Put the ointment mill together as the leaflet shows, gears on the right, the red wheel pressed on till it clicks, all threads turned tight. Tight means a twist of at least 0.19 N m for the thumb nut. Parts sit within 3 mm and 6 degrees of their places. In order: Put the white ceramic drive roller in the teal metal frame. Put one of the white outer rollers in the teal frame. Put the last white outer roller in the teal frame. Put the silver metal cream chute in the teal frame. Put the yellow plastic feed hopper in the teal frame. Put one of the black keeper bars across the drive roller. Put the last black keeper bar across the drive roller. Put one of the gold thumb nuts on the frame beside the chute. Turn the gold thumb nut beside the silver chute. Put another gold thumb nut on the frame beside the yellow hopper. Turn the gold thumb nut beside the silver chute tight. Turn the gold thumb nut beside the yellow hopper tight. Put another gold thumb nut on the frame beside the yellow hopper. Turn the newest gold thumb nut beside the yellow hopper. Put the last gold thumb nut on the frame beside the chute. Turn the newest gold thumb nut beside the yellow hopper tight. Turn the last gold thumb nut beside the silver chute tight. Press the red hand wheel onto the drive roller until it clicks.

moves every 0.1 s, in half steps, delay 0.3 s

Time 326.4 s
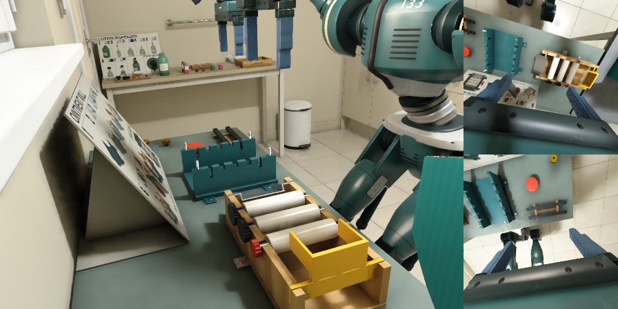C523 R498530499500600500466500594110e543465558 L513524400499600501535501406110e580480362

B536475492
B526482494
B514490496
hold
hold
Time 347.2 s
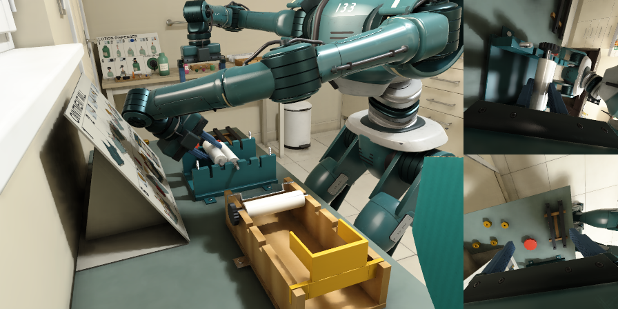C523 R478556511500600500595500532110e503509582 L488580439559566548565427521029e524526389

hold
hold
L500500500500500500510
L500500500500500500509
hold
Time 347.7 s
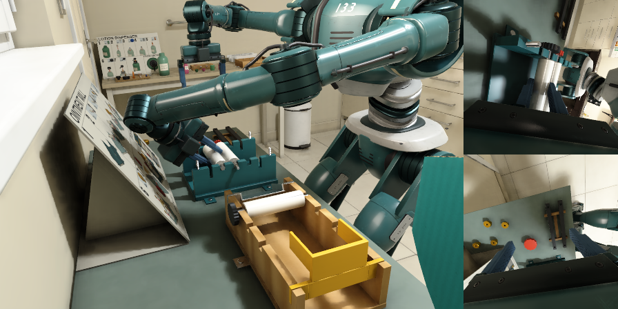C523 R478556511500600500595500532110e503509582 L487582439558566548565427522029e525528389

hold
L499498497
L487484489
L476466475498500499500
L482448458487492500500
L500436441473480500500
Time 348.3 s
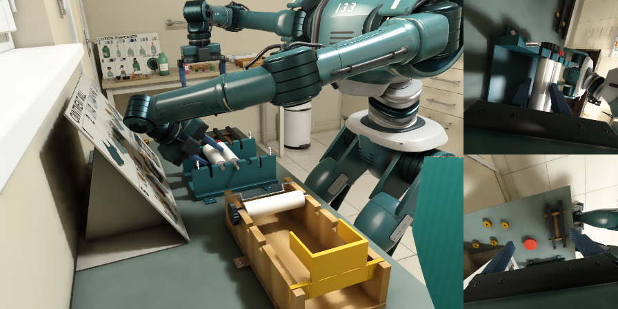C523 R478556511500600500595500532110e503509582 L487582438558566548565427522038e525528389

L522434425455462502500
L538438416442448502500
L551446409439438505500e587406402
L557458403441434508500
L565474399444428511500
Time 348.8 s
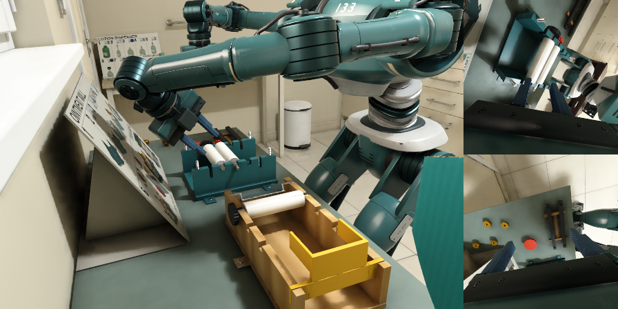C523 R478556511500600500595500532110e503509582 L487567424548577541558437552038e529516379

L567490398448426517500
L569510398453424520500
L565528404459424522500
L556546419470436520500e601512462
L546558437480454517500e576522474
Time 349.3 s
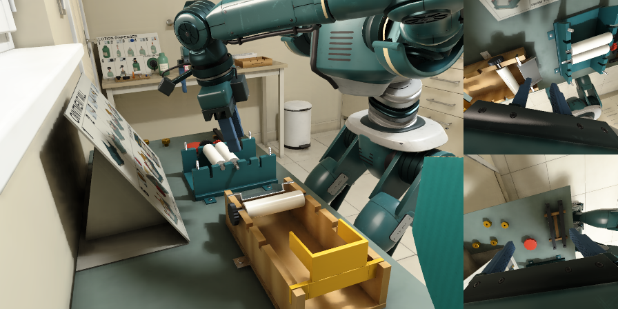C523 R478556511500600500595500532110e503508582 L503559397518597517510481598038e556496356

L526556464489476509500e540520486
L511546487497492503500
L503526499
L502510501
hold
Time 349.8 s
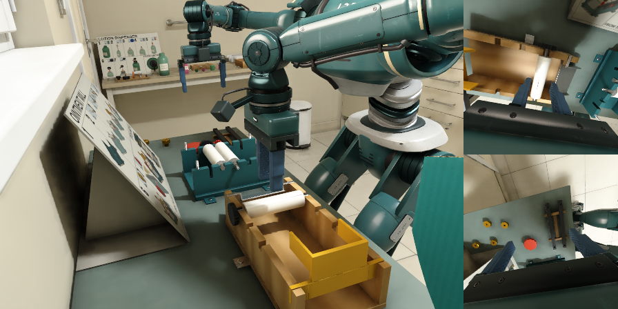C523 R478556511500600500595500532110e503509582 L515572380499600501468499595038e580499346

hold
L498514499500500500504
L500528500
L500530500
L500524500
L500522500e496514499
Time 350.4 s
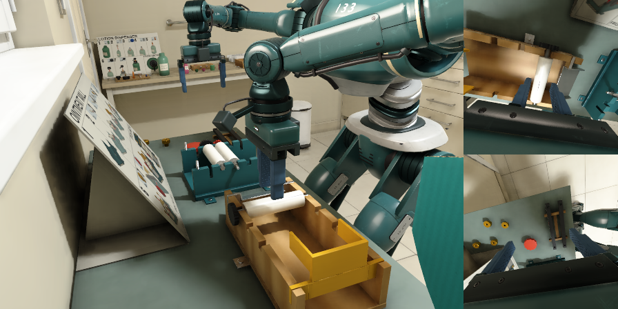C523 R478556511500600500595500532110e503509582 L515576380499600501468499595042e579501346

L502520501e499518497
L500512500e499516497
hold
hold
hold
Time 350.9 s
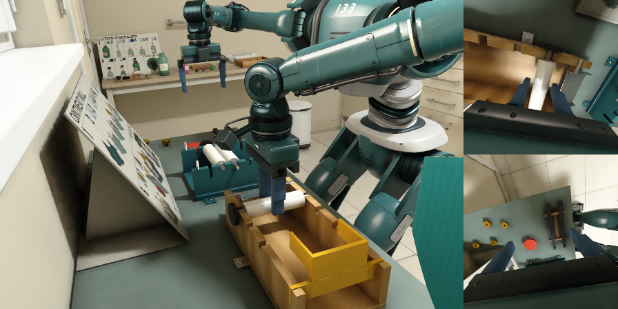C523 R478556511500600500595500532110e503509582 L515582380499600501468499595042e578505345

L500500500498500499460
L500500500498500499460
L500500500500500500460
hold
L500496500
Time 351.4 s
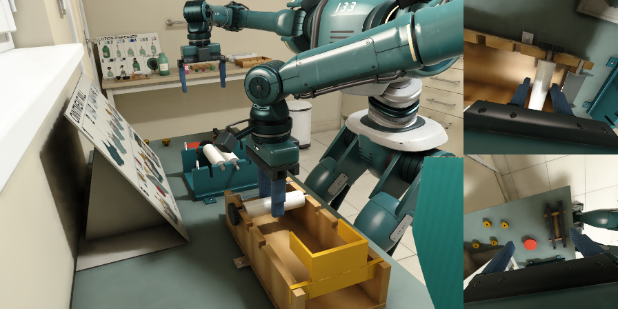C523 R478556511500600500595500532110e503508582 L515583380499600500468499595040e578505345

L500478500
L499454502
L496438520499508504500
L491436539495520509500
L485444558490538518500
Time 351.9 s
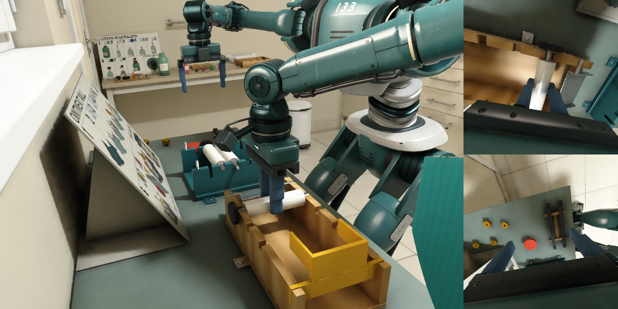C523 R478556511500600500595500532110e503508582 L515581380500600500468499595029e578505345

L481458570486552525500e480474510
L481470576481558525500e468470515
L481476578479558527500e457470522
R500500500 L480482580475556525500
L480488580472556522500
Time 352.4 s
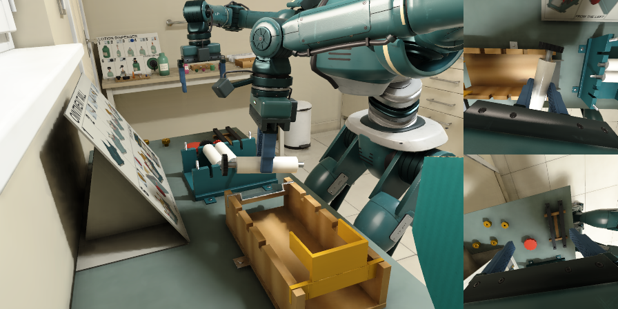C523 R478556511500600500595500532110e503508582 L512567392487599495493504600029e576499347

L480494582470554522500
L480498582466554520500
L480502580462552519500e404474576
L480508580460550519500e402474592
L483516579458548518500e404484607
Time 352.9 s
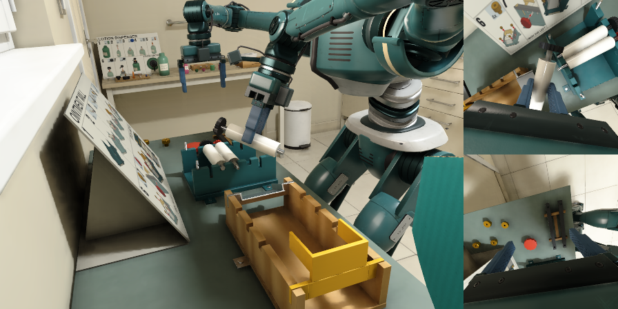C523 R478556511500600500595500532110e503509582 L507563413460590486541532586029e560491356

L483522577456544517500e408494621
L485534571460538514500
L487544565467528510500
L493544540481516506500
L499536515
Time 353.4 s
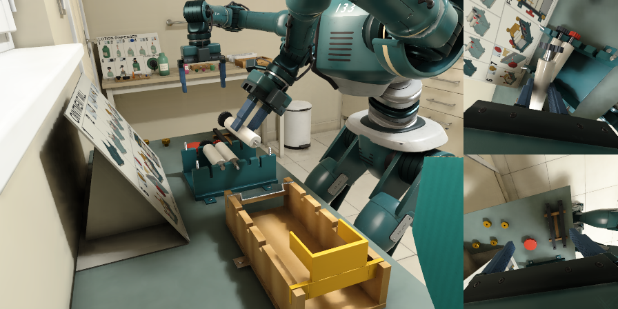C523 R478556511500600500595500532110e503509582 L503567434437574478563566542029e534487382

L502520501
hold
L500500500
hold
hold
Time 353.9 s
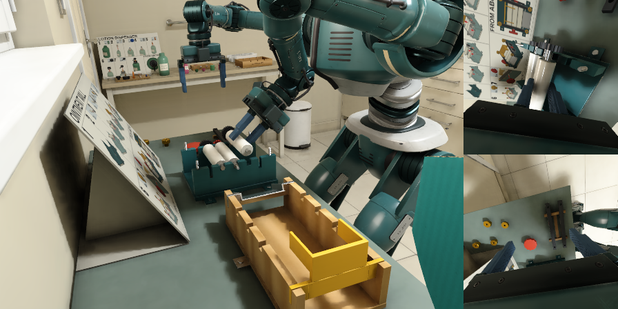C523 R478556511500600500595500532110e503509582 L501577443429567476563574522029e523494399

L499508497
L499518496500502500500
L499522496
L501520498
L500518500
L500514500
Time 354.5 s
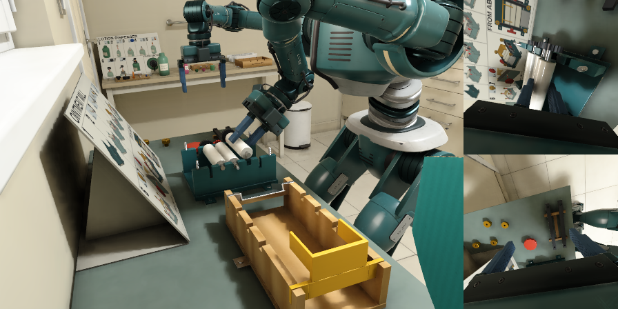C523 R478556511500600500595500532110e503509582 L501579443430567477563574522029e523495399

hold
hold
L500500500500500500500
hold
R500500500500500500496 L500502500500500500510
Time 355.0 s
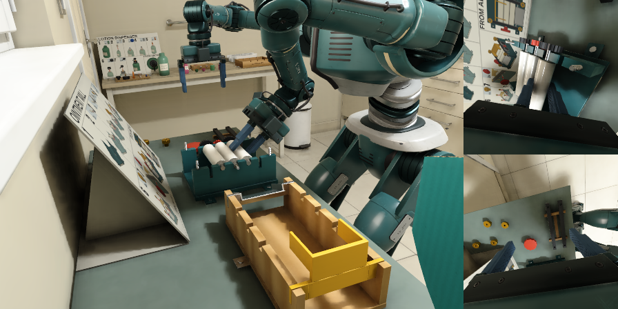C523 R478556511500600500595500532110e503509582 L501583443429567477563574521029e522498400

L500502500500500500509
hold
hold
R502500494 L504498501
R511506459498500499500 L517484506
R522512421494500498500 L531464508501500498500
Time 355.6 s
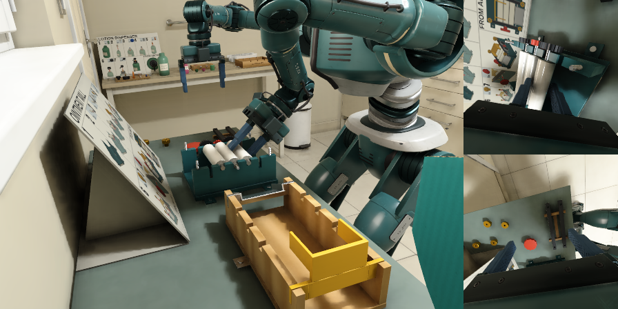C523 R478556511500600500595500532106e503509582 L501583443429567477563574521038e522499400

R527514397490500497500 L527440494504498493500
R530514388485500495500e455496431 L514422471511492487500e550430430
R532512384483500494500 L507412447520484477500
R534512385481502494500 L507410435527478469500
R532512384481502494500 L507410427533470464500
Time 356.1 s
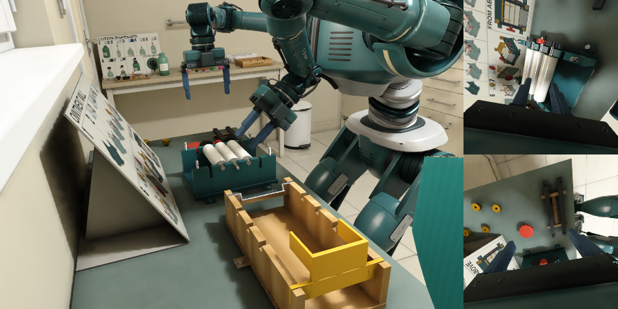C523 R483559494502600495595500532106e496508573 L506573442432570477566571524038e524494398

R532510384481500494500 L508414423535464465500
R532510384479500493500 L511418415533462464500
R532512384478500495500e482512420 L513422409529460463500
R530512383480500496500 L516428406523458461500
R529512385481500494500 L520436401521458461500e556508472
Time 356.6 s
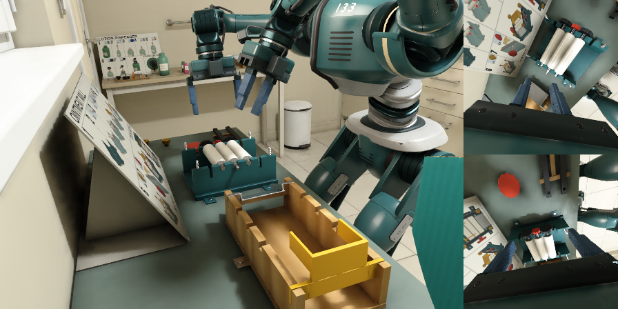C523 R492562463508597479595499532106e485510552 L508549424461591486571540557038e552481366

R531514386481502494500 L520444393516458465500e550508476
R531516386480502496500 L522452387511456474500e544510481
R530520388480500496500 L523466383505456485500e549518478
R528524389481500494500 L525480380500456494500e556524478
R523532404487500496500 L527498378497456497500e557530479
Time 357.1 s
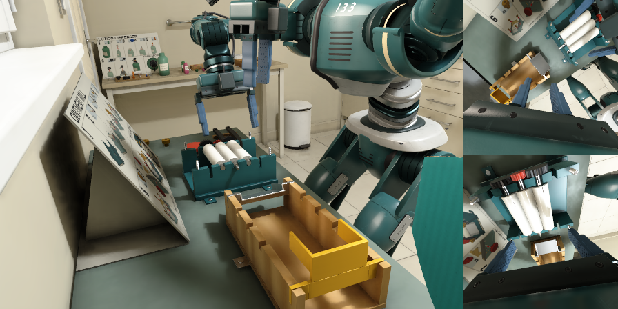C523 R500566432513592462595499531106e482515530 L512531397495600497551505586038e572484353

R519540424492500499500 L532512378496456499500e555536480
R510542457 L534530383496456499500e557542481
R502536486497502501500 L536548390496458499500e554546484
R498522499 L537564399496458499500e552548488
R497508501 L539578407498458499500
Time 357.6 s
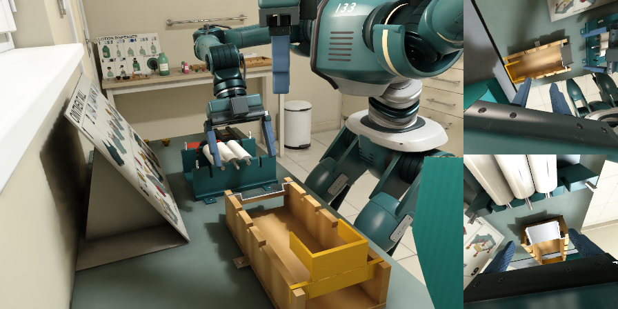C523 R507574407517586452595500532106e485523509 L519529365500600499514501599038e587492347

L538590422498460499500
L534596435498466499500
L526594454498478499500
L518586470498488499500
L509566486497494501500
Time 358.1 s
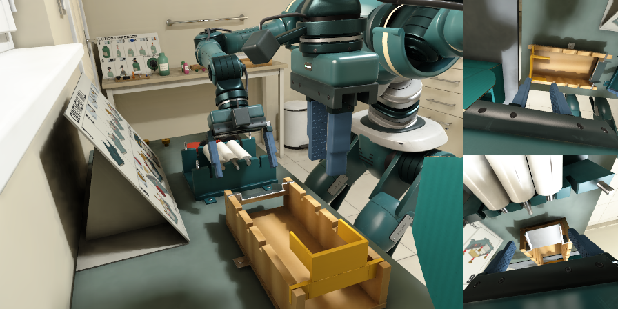C523 R507578406516586451595500531106e485526507 L528549341501600499476501597038e601505344

L504548495
L500524500
hold
hold
L500500500
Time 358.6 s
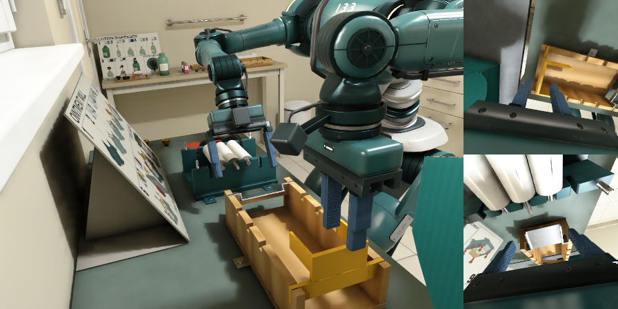C523 R507578406516586451595500531106e485526507 L532567335501600498468502595038e606511344

R501502498 L500502500500500500492
R508508490500498500500 L498514499
R516516484500496500500 L496526499
R514520483 L499530497
R507520485 L501526498
R504520489 L500522500
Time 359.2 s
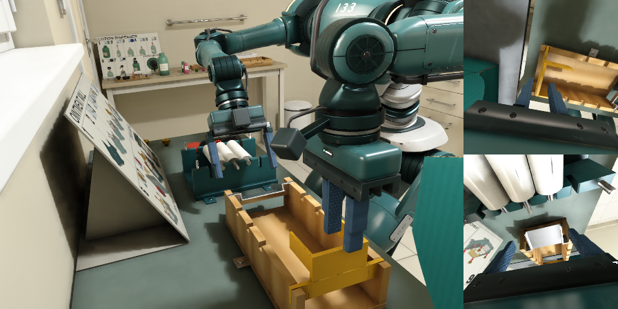C523 R508578405516586451595500532106e486526506 L531568335500600498468502595030e606512344

R504520489 L500520500
R504520489 L500512500
R503518490 L500504500
R502512494
hold
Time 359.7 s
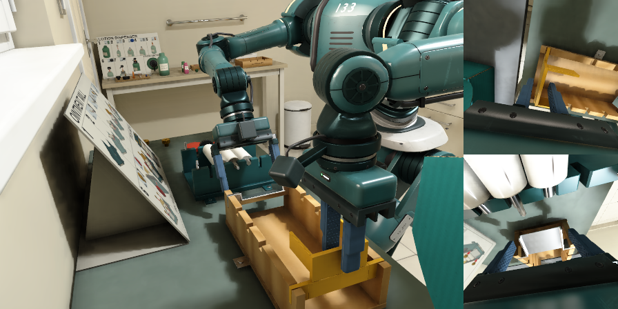C523 R510584402517586452594500533106e488529502 L531575335501600498468502595030e605512344

hold
hold
R500500500500498500460 L500500500500502500470
R500500500500498500460
R502500501500500500460 L500500500500500500500
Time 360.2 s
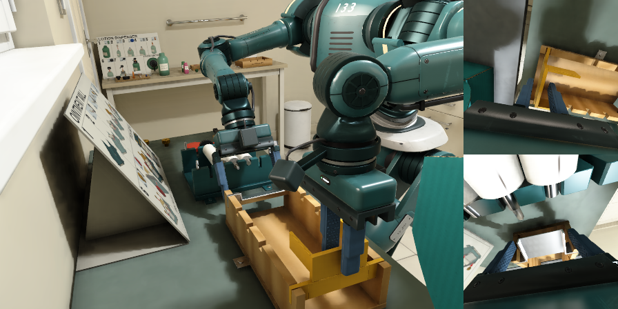C523 R510586400517586451594500533106e488531501 L531576335500600498468502595030e605512344

R502500501500500500460
R500500500500500500490
R498500499500500500490
R500488500500500500490 L500488500
R500466500 L500468500
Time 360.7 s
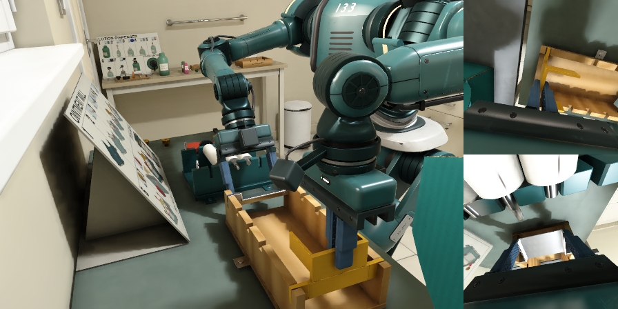C523 R510586400517586452594500534087e488531501 L531576335500600498468502595005e605512344

R499444502500502500500 L499450502500504500500
R501436504500506500500 L499440504500508500500
R501438515505520497500 L498442512501524498500
R504444533514540496500 L496450524501542498500
R505456548518552497500 L493464535501556498500
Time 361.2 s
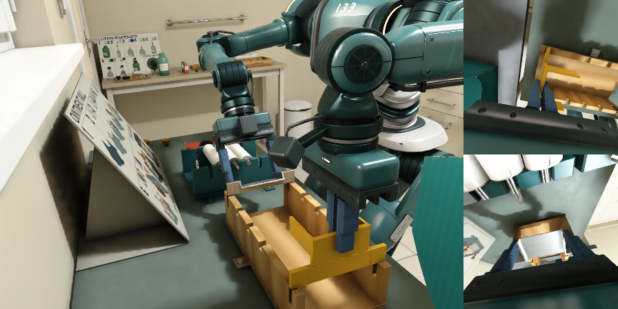C523 R510578401516586452595500532087e488527501 L531568335500600498470502595005e606512344

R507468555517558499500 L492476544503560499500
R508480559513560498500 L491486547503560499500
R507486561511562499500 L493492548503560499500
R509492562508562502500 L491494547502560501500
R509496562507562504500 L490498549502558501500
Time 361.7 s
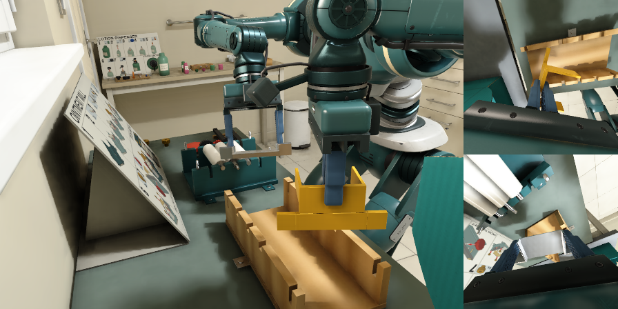C523 R512567412499591459599497490087e486514504 L530558344501600498514502599005e604510344

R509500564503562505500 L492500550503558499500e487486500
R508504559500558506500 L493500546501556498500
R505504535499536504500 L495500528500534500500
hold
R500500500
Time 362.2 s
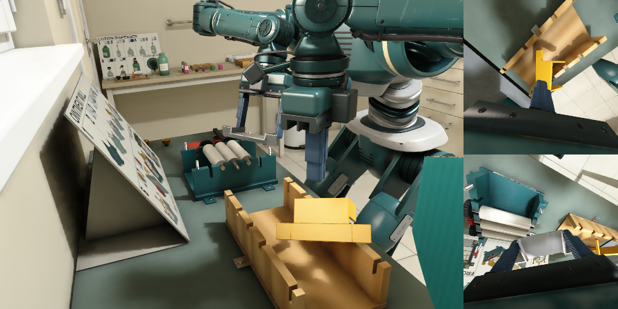C523 R514565429475592471578501438087e486506507 L528557357500600499564501577000e601508343

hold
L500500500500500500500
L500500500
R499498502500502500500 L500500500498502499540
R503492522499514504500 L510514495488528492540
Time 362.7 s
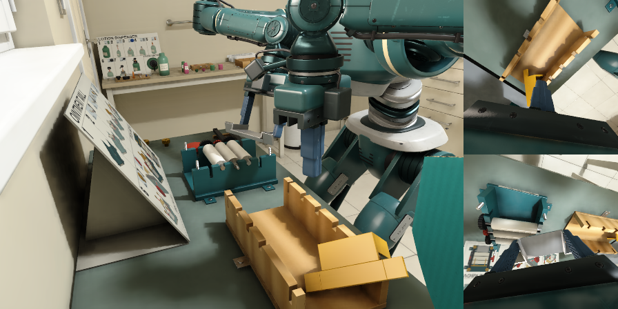C523 R514566432471592473571502430087e486505507 L527557359500600499571501570000e600507343

R508486547496530505500 L523530488476560484540
R510498558495540509500 L528536486468578475540
R510518558495546509500 L526534485466584468540
R507536544492544510500 L524532485469584460540e468486500
R505548531493536508500 L522530484471582455540
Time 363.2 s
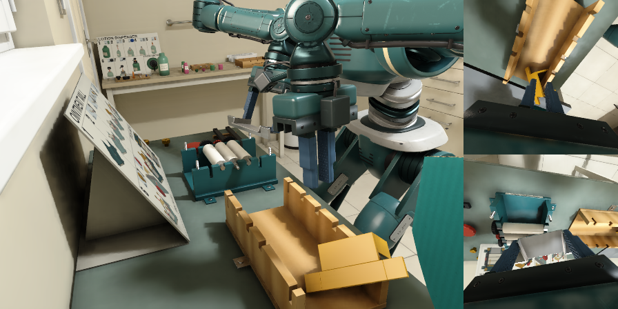C523 R515564438465591476560502420087e486504508 L530561358506599486589501546024e599507343

R503546518496522505500 L521528486473578447540
R500534506499510504500 L521532486477574442539
R500518500 L514536490486550460500
R502506501500500500500 L506538494494522481500
L503526497
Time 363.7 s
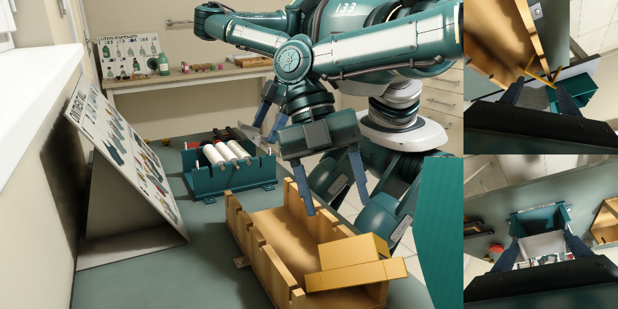C523 R517574447453587484533500406087e486508503 L536570354519584449591465476069e590505344

R500498500
hold
hold
hold
hold
hold
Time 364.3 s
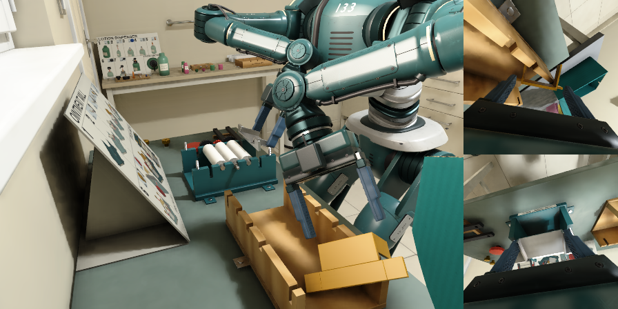C523 R517576447453587484532500405087e487510503 L538576352521579442580452464095e584506344

L497500501
hold
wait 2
R500506500499498502500 L504510493
R498512499 L506518487
R500518500497498501500 L507520485503498499500
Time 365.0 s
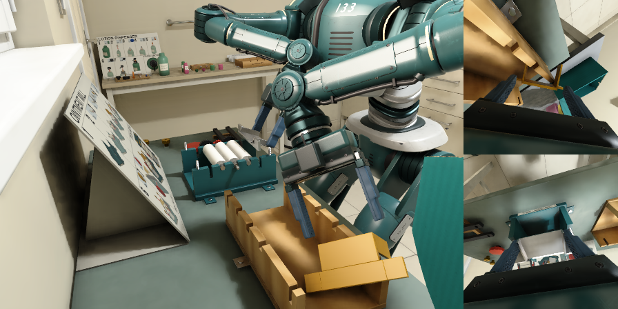C523 R517576447453587484532500405087e487510503 L538576352521579442580452464095e584506344

R500520500 L506518487
R500516500 L506516487500500500500
R500510500 L506516487
R500508500 L504516489
R500508500 L503514490e511518497
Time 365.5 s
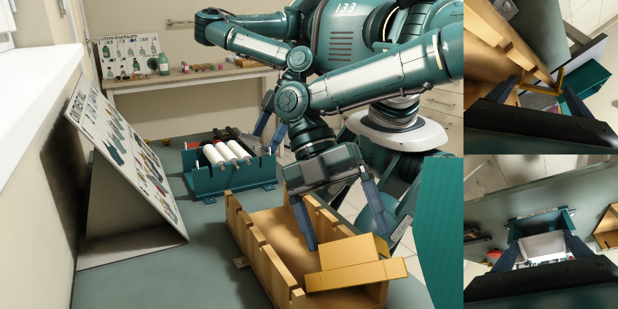C523 R517580447452586482534499406087e486512502 L539581349522579443580452465095e585508344

L502510492e507512498
Le504506499
hold
hold
hold
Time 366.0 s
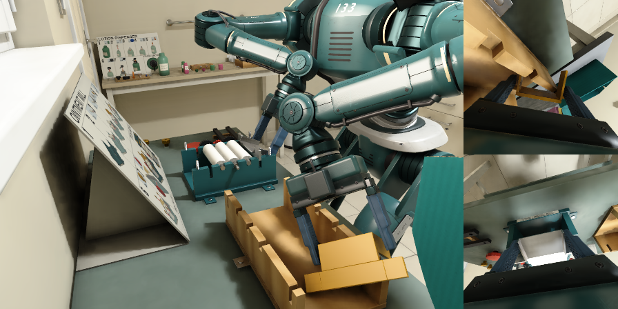C523 R517581447452586482534499406087e487513502 L540584347522579443580452465095e587511343

hold
R498508499
R498516499e501504496
R500518500e502502494
R500516500
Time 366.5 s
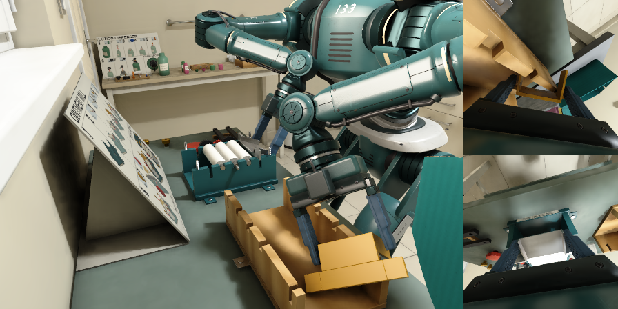C523 R517582447452586482534499406087e486514502 L540584347522579443580452465095e588511343

R500514500 L500500500
R498510499
hold
hold
R498502499500500500510 L500500500500500500460
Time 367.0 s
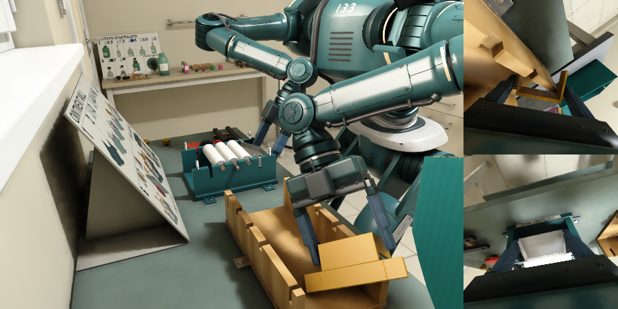C523 R517586447452586482534499406087e487515501 L540584347522579443580452465095e587511343

R498502499500500500504 L500500500500500500460
L500500500500500500460
L500500500500500500460
L500500500500500500490
L500500500500500500490
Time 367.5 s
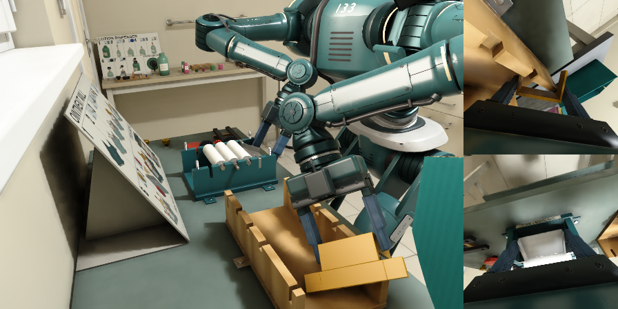C523 R516586447452586482533499406091e487516501 L540584347522579443580452465080e587510343

R502496501 L500496500500500500490
R513478506 L498478499
R524458510 L496456499
R530448512 L496446501
R529444516504496499500 L495446503
R517442533514478496500 L489444507
R497442554526456492500 L483442520503500499500
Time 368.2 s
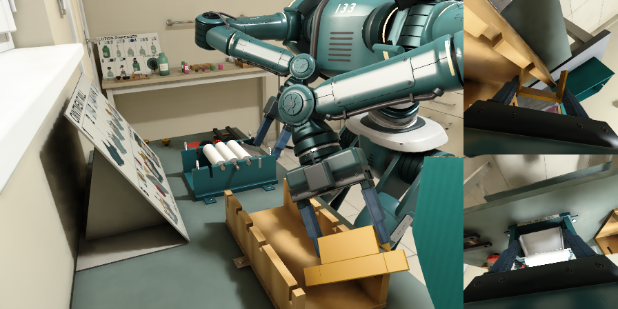C523 R519582448452586482534499406091e487514501 L540579346522579443580452464080e589510343

R471464568535438488500e477442610 L469446544510504495500
R451488572538428485500e481456637 L455454567516508490500
R443504570537422483500 L449464580523512488500
R442512569533420481500 L447472584528514486500e427462524
R441518565527422482500 L449476584530516487500e429454531
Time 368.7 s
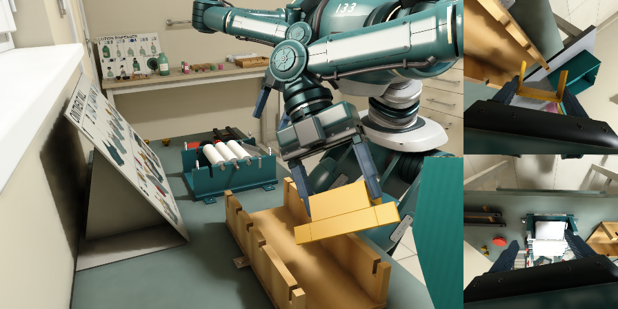C523 R520569459461591485559513421091e484502514 L535564352522581445579452462080e587505344

R440524562523422480500 L447480586527516488500e431464532
R441530559521422480500 L449484586528514490500e434476533
R444542555517426480500 L445488591531516489500
R447552552510434482500 L440488600533518490500
R463552536506458489500 L436494605535520490500
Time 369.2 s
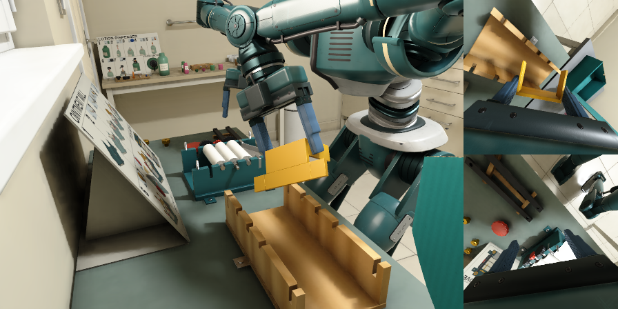C523 R505572477486599494598513484091e485503549 L522556374526589462567455441080e567495351

R484546516503482497500 L435498607537520491500
R497528501 L435502607539520492500
R500510500500500500500 L435508607538522493500e431520557
R500500500 L436514605537520497500
L437520603534518499500
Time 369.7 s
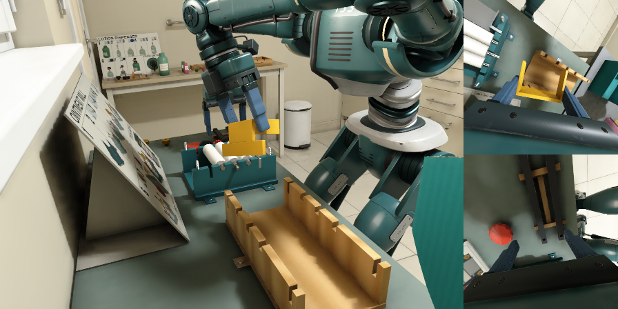C523 R494584488500600500595500531091e488511560 L506554402532594485551470419080e547494363

L442532593528516499500
L451542579519510500500
L469542549510504501500
L487540519
L497526501
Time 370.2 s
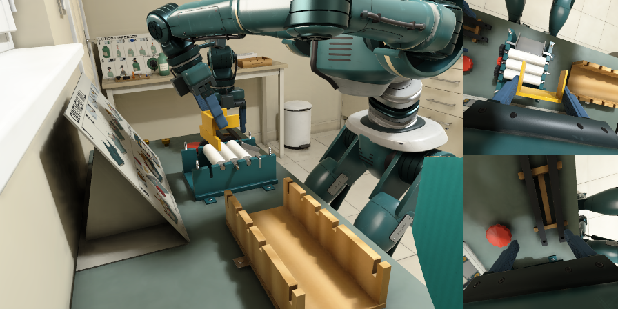C523 R494586487500600500595500531091e488511560 L490558430536593509534496406080e530503380

hold
hold
R502502501500500500460 L498504499497500501500
R502506501500500500460 L497508501
R502508501500500500460 L497514503
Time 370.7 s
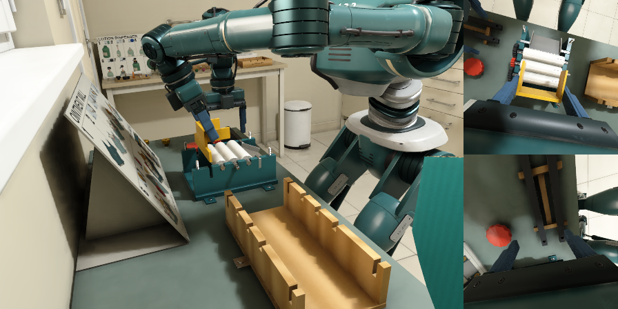C523 R494586487500600500595500531091e488511560 L486566437536592513532501405080e526508385

R503506499500500500460 L499516502
R503506499500500500461 L500514500
R502508501 L501510498
R502512501 L500508500
R502514501500502500500 L500506500
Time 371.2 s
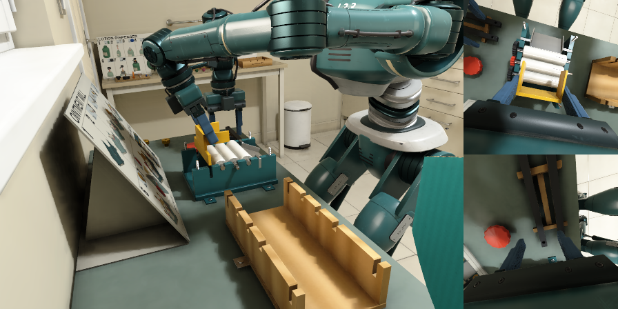C523 R494587487500600500595500531059e488512560 L485569437535593512532500405080e526509385

R502518501 L500504500
R500522500
R500522500e497504495
R500520500
R500512500
